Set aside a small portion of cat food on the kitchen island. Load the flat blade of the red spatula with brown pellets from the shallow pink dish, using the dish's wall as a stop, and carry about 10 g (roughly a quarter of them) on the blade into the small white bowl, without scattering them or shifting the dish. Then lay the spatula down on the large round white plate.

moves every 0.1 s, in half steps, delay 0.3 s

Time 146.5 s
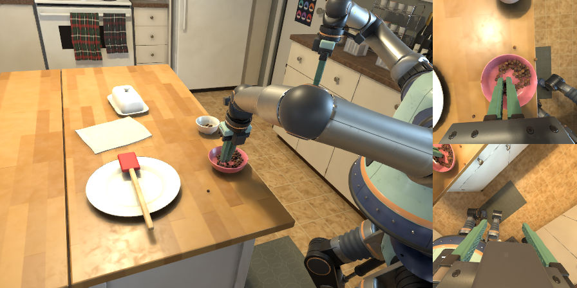C533 R590590485500600500537500593080e640550533 L520636440489597523591500542006e543554361

hold
hold
L498486499
L497470497
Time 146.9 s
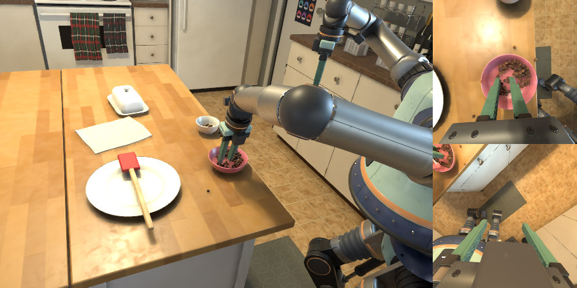C533 R590590485500600500537500593080e640550533 L520636440489597523591500542020e543554361

L494456484
L488454468498500499500
L478466445496500498500
L471484422
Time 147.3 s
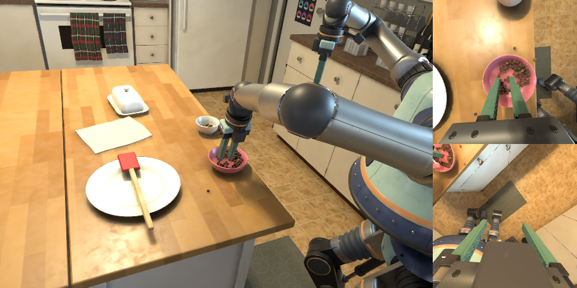C533 R590590485500600500537500593080e640550533 L520632439489597523591500542020e544551359

L467496407496500498500e506498431
L465502406495500498500e509502434
L469512421e506510450
L477526442496500498500e504514465
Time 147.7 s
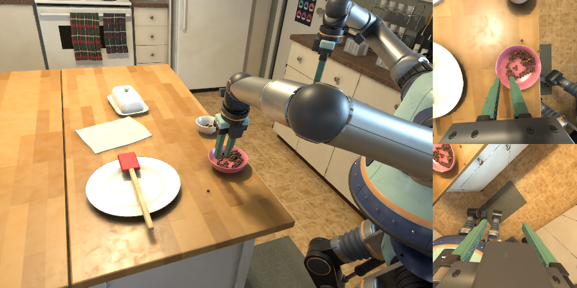C533 R590590486500600500537500593080e640550533 L516626428490597522591500542020e545550350

L487544466e497520486
L496556485498500499500e494524499
L499550497e493522506
L500532500e495514507
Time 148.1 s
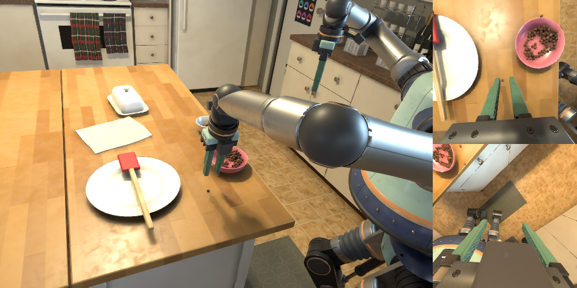C533 R590590485500600500537500593080e640550533 L509628411491598519591500542020e546552339

L500516500
hold
hold
hold
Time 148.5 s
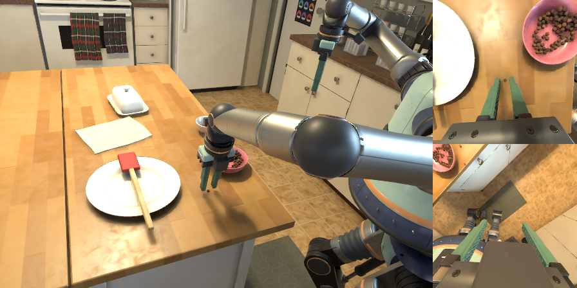C533 R590590485500600500537500593080e640550533 L509639409491598518591500542020e545556339

L500502500
L499506502
L499508502
L499508502
L500508500
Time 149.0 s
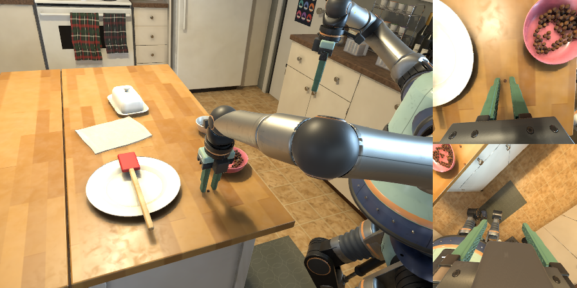C533 R590590485500600500537500593080e640550533 L508640409491598518591500542020e545556339

L500508500
L500508500
L500500500
hold
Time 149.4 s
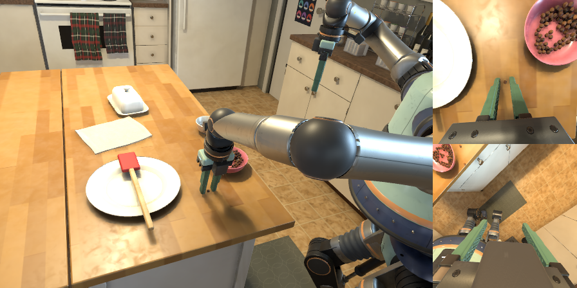C533 R590590485500600500537500593080e640550533 L508641410491598518591500542020e545557340

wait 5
L500498500
hold
hold
hold
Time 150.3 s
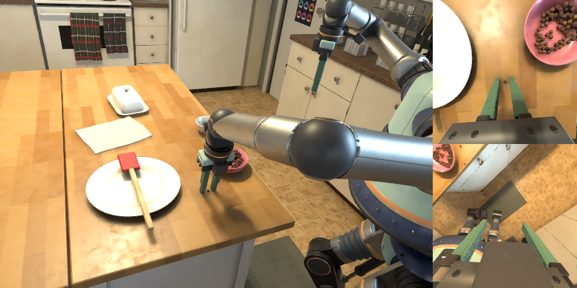C533 R590590485500600500537500593080e640550533 L508641410491598518591500542020e545557340

L500500500500500500488
hold
hold
hold
hold
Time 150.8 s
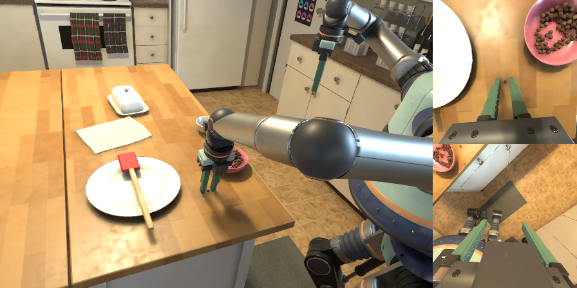C533 R590590485500600500537500593080e640550533 L508641410491598518591500542014e545557340

hold
hold
hold
hold
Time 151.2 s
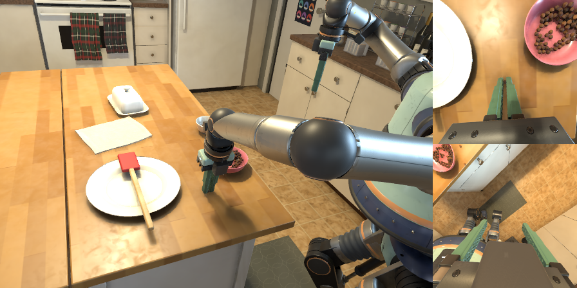C533 R590590485500600500537500593080e640550533 L508641410491598518591500542007e545557340

hold
hold
hold
hold
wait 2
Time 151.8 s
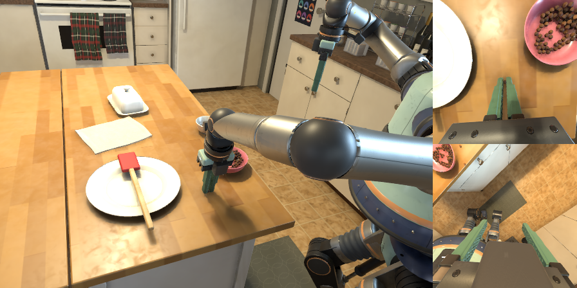C533 R590590485500600500537500593080e640550533 L508641410491598518591500542007e545557340

hold
hold
hold
hold
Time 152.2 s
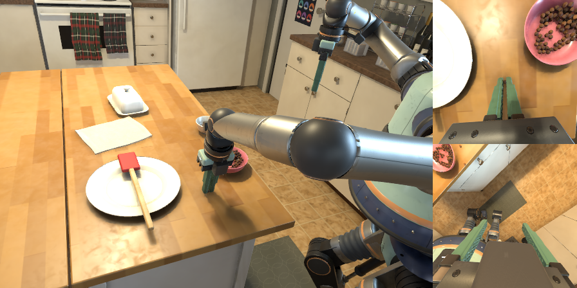C533 R590590485500600500537500593080e640550533 L508641410491598518591500542007e545557340

hold
L500490500
L500476500
L499456502
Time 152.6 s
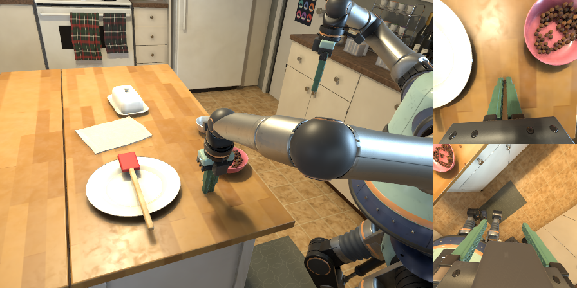C533 R590590485500600500537500593080e640550533 L508641410491598518591500542007e545557340

L500444504
L505444518
L513454534
L523474558498500499500
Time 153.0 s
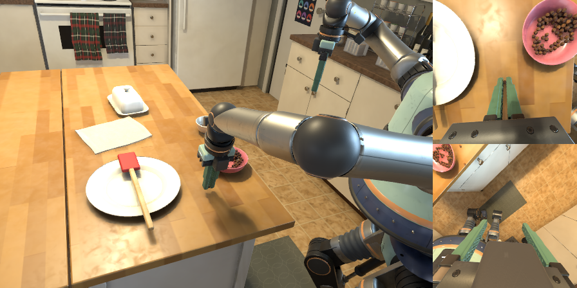C533 R590590485500600500537500593080e640550533 L508636410491598518591500542007e545555339

L529488578
L533498589497500497500
L532502591e496496583
L529510578498500499500e501496577
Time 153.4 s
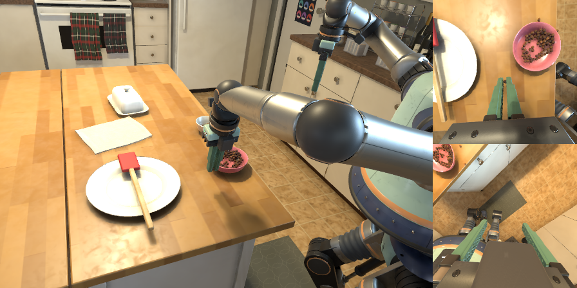C533 R590590485500600500537500593080e640550533 L511626417491598518591500542007e545551343

L526520566
L515534540
L507544518
L502540505500500500500
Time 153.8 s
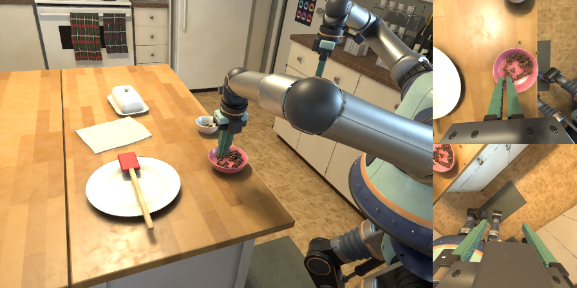C533 R590590485500600500537500593080e640550533 L519627437493598516591500542007e545550364

L501528503
L500514500
hold
hold
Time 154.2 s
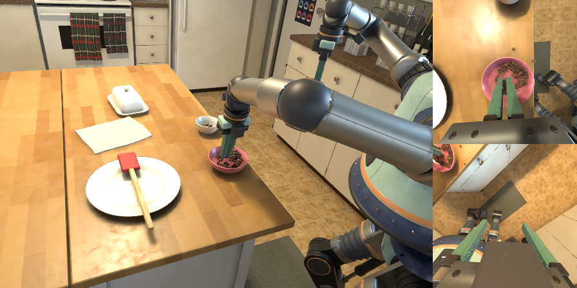C533 R590590485500600500537500593080e640550533 L520634441493598516591500542007e544554367

hold
L500500500
hold
hold
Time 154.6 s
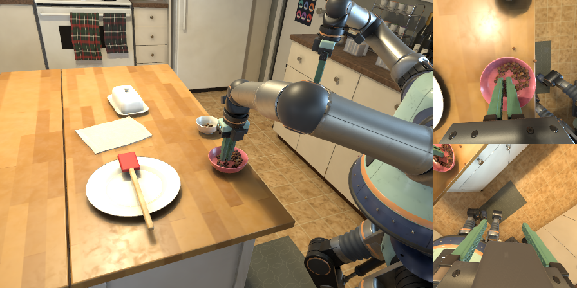C533 R590590485500600500537500593080e640550533 L520636441493598516591500542007e544555367

L500500500500500500514
hold
hold
hold
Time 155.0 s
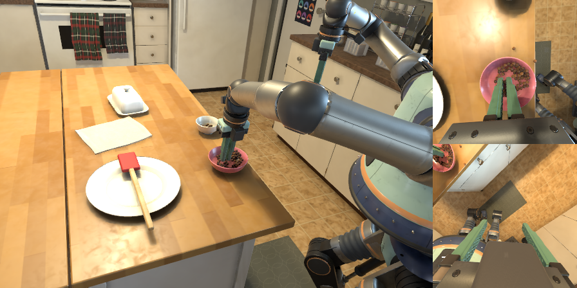C533 R590590485500600500537500593080e640550533 L520636441493598516591500542007e544555367

hold
hold
hold
L500484500
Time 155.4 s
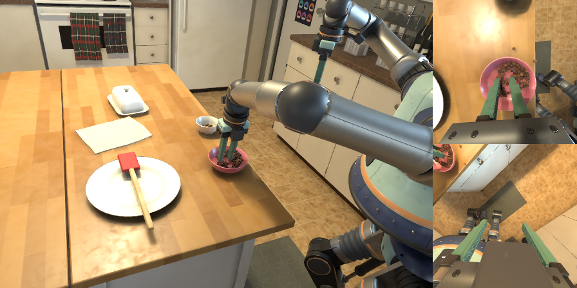C533 R590590485500600500537500593080e640550533 L520636441493598516591500542021e544555367

L500468504500502500500
L499456517498506499500
L497454531495510498500
L495468557490520498500
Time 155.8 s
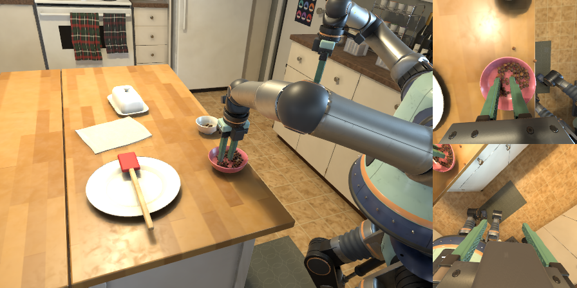C533 R590590485500600500537500593080e640550533 L520635441493598516591500542021e544554367

L495488576486526496500
L496510575486526496500
L497524562491522496500
L497542536496512498500
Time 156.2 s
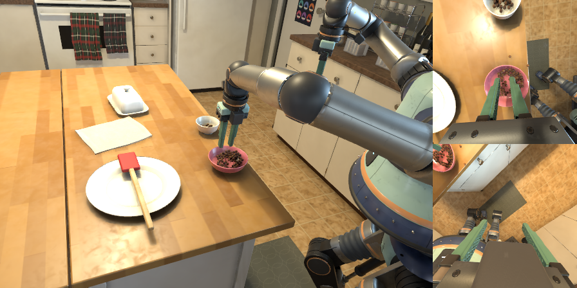C533 R590590485500600500537500593080e640550533 L520626448495599513594500534021e546553375

L498554514499504502500
L497550503
L497536501
L498518499500500500500
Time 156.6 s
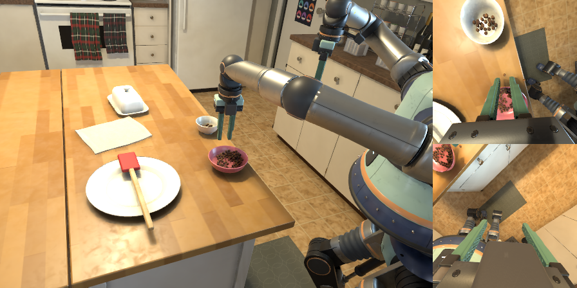C533 R590590485500600500537500593080e640550533 L519631461500600505598499519021e553563395

hold
hold
hold
L500500500
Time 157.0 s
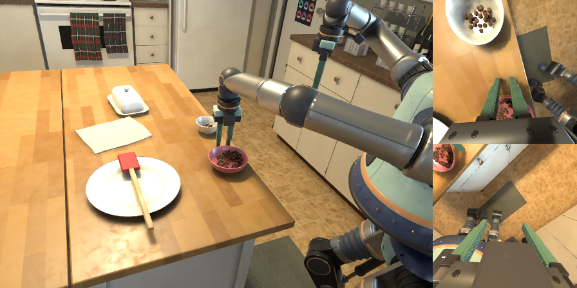C533 R590590485500600500537500593080e640550533 L519639461499600505598500518021e553568396

L499504502
L499508502
L500510500
L500508500
L500508500
L500508500
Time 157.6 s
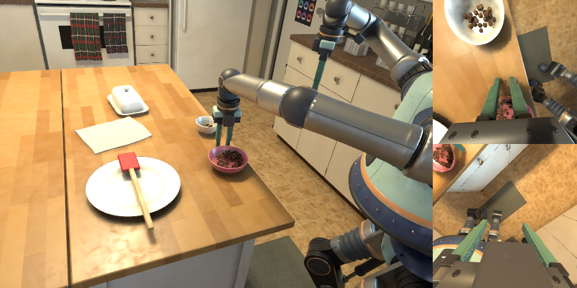C533 R590590485500600500537500593080e640550533 L519640461499600505598500518021e553568397

L500500500
hold
hold
hold
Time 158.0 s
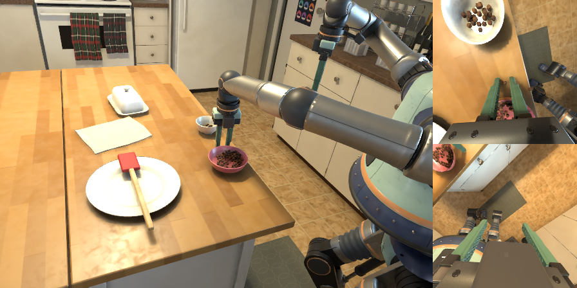C533 R590590485500600500537500593080e640550533 L519641461499600505598500518021e553569397

hold
hold
hold
L500498500
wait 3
L500500500500500500488
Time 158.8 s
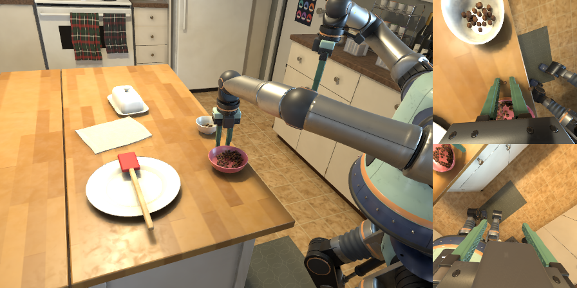C533 R590590485500600500537500593080e640550533 L519641461499600505598500518021e553569397

hold
hold
hold
hold
hold
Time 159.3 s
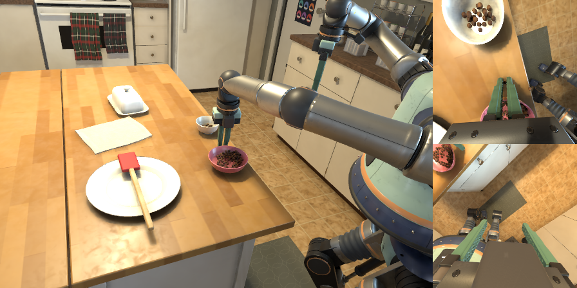C533 R590590485500600500537500593080e640550533 L519641461499600505598500518007e553569397

L500488500
L500474500
L498454499
L499442497500502500500
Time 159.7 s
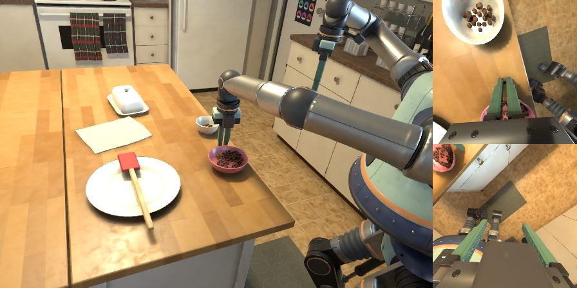C533 R590590485500600500537500593080e640550533 L519640461499600505598500518007e553568397

L501442487500510500500
L504458476500516500500
L504476460500524500500
L506492452500532500500
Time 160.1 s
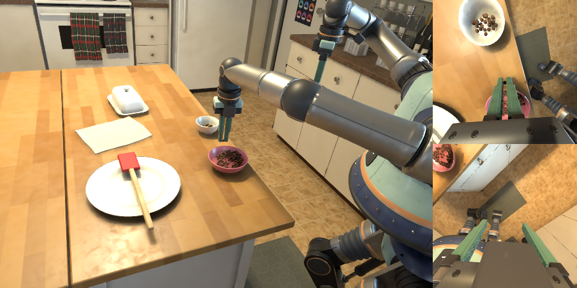C533 R590590485500600500537500593080e640550533 L519630461499600505599500517007e553564396

L508498447500536500500
L508500447501538498500
L506506450501534498500
L506516457500528500500
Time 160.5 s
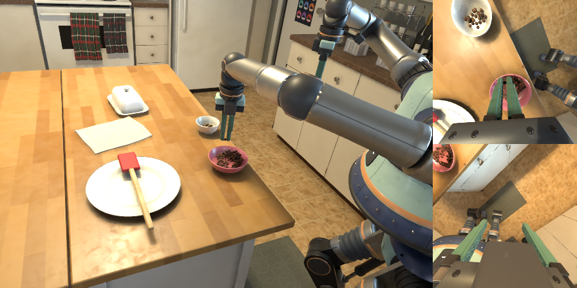C533 R590590485500600500537500593080e640550533 L520626452500600505600500497007e549558386

L504534471498518499500
L501546487498510499500
L502542496
L501530498
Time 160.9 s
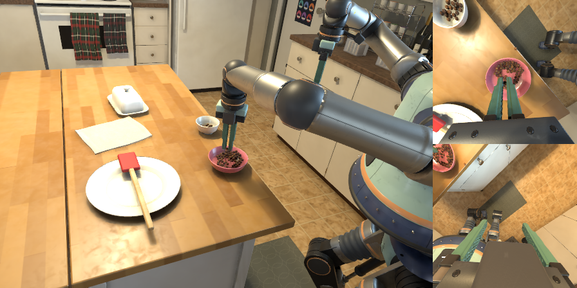C533 R590590485500600500537500593080e640550533 L521628442501600506597501474007e545556373

L501516498
hold
hold
hold
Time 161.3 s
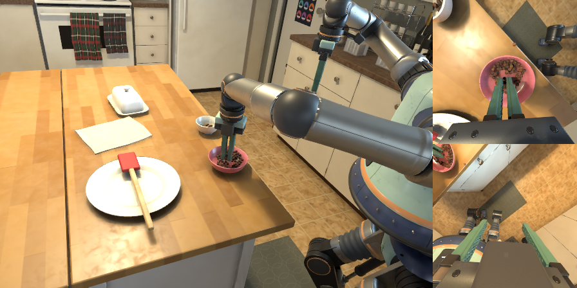C533 R590590485500600500537500593080e640550533 L521636441501600505596500471007e544561373

hold
hold
L499500502500500500513
hold
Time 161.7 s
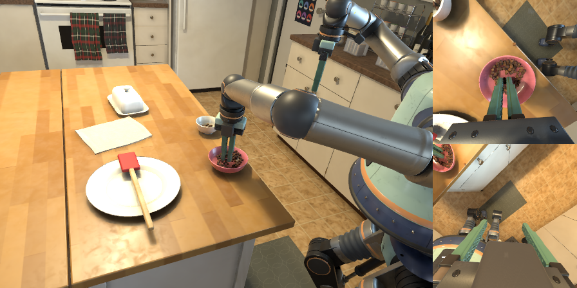C533 R590590485500600500537500593080e640550533 L521637441501600505596500471007e544561373

hold
hold
hold
hold
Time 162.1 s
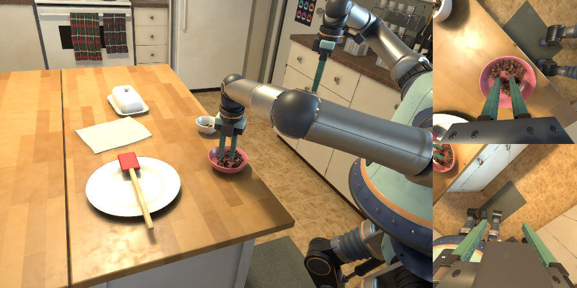C533 R590590485500600500537500593080e640550533 L521637441501600505596500471020e544561373

hold
L500484500
L500468500
L503456503500506500500
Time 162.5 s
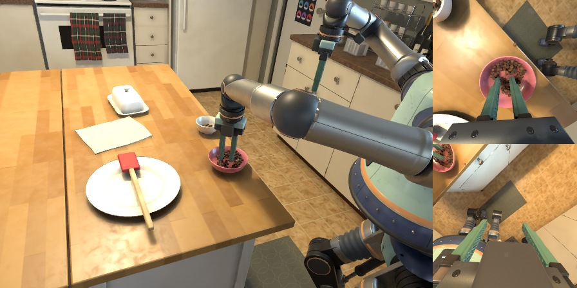C533 R590590485500600500537500593080e640550533 L521637441501600505596500471020e544561373

L509456510500514500500
L515468520500522500500
L520486529500530500500
L523496532500536500500
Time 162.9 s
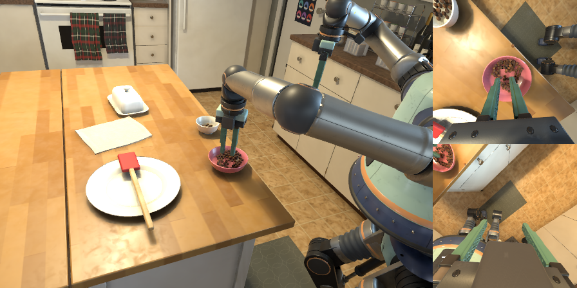C533 R590590485500600500537500593080e640550533 L522629442501600505595500468020e544558373

L523500532500536500500
L524500530499538502500e511498531
L524498530499538502500
L523498532500536500500
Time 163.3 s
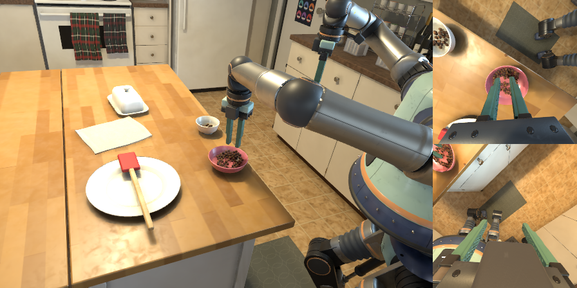C533 R590590485500600500537500593080e640550533 L526626448502600504585500448020e546557377

L523502532500536500500
L518510528500532500500
L516520522500524500500
L510540511500514500500
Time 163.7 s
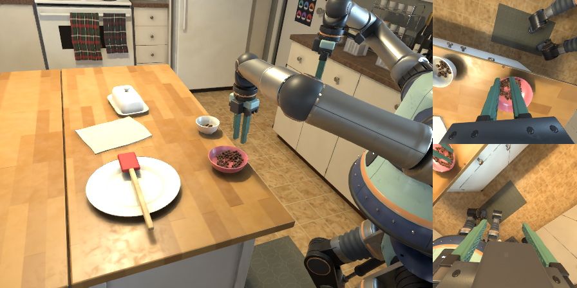C533 R590590485500600500537500593080e640550533 L531626455503600503568500426020e548557383

L505554504500506500500
L502550501
L500534500
L500518500
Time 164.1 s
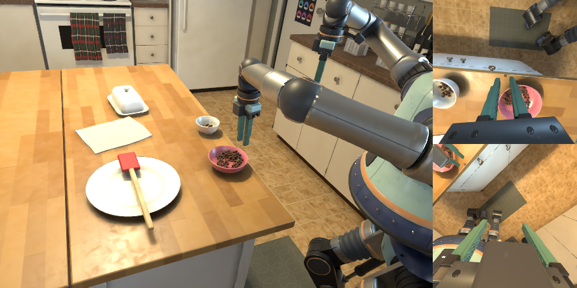C533 R590590485500600500537500593080e640550533 L534632458503600502555500417020e549561388

hold
hold
hold
L500502500
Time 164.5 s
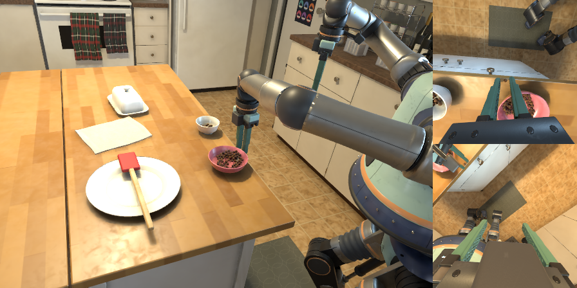C533 R590590485500600500537500593080e640550533 L534639459503600502555500417020e549565389

L500506500
L501508498
L501508498
L500508500
L500508500
L502508501
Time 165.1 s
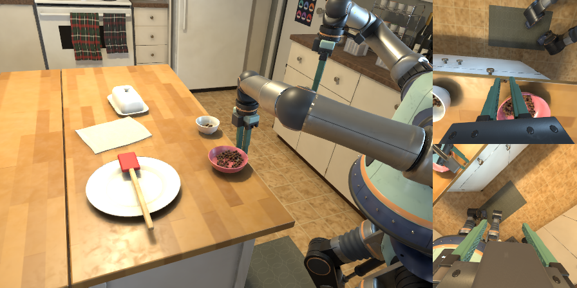C533 R590590485500600500537500593080e640550533 L535640458503600502555500417020e549566389

L500508500
L500508500
L500500500
hold
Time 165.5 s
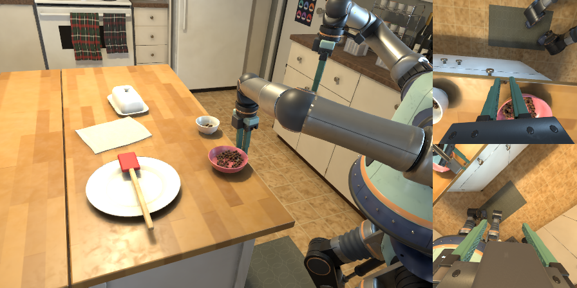C533 R590590485500600500537500593080e640550533 L535641458503600502555500417020e549567389

hold
hold
hold
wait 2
L500498500
